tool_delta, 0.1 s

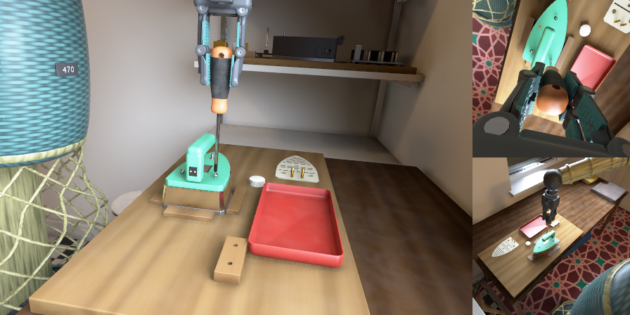R -22 34 525, 0 100 0, 100 0 -4, 31. Camera 280, 2 31 95, 100 -5 0

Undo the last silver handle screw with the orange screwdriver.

R500500499500500554490
